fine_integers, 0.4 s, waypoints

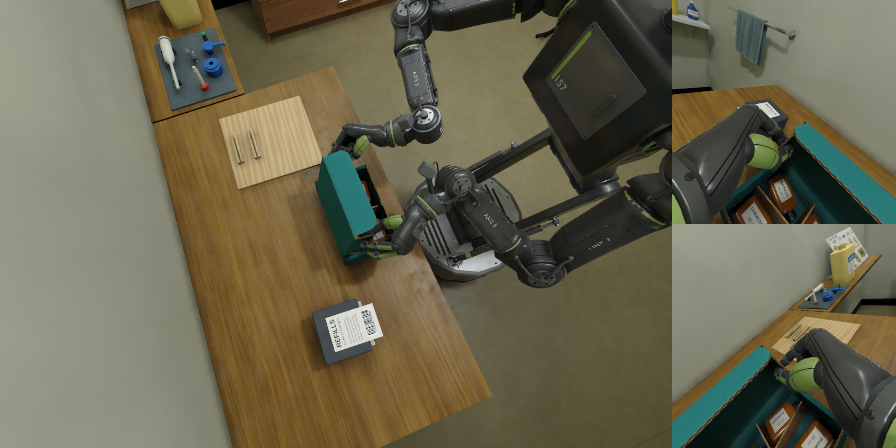R 580 -83 938, 77 38 -52, 48 -88 7, 0, tips 18 43 123, 16 57 126, 6 45 63, -10 43 56, -22 42 51. L 574 117 938, 80 -27 -53, -37 -93 -8, 0, tips 16 -42 123, 17 -58 127, 6 -56 124, -10 -43 56, -22 -42 51. Base. Camera 685 279 1631, -8 -30 -95, -96 30 -1
58015,-8309,93804,-24926,-6813,-14339,0,1770,4341,12343,1621,5733,12593,645,4523,6318,-1008,4253,5589,-2205,4202,5069,57387,11672,93779,25968,-5616,14533,0,1617,-4232,12316,1722,-5784,12731,596,-5553,12433,-1039,-4272,5592,-2193,-4168,5121,0,0,0

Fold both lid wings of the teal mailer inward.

55052,-7971,90904,-23378,-7438,-16889,0,1586,6217,11480,2080,2931,11288,641,4467,6327,-1019,4273,5576,-2169,4204,5054,54243,11081,90960,24357,-6255,17258,0,1352,-6034,11521,1925,-3634,11974,559,-4751,12111,-1062,-4306,5572,-2147,-4151,5142,1,-5,-1
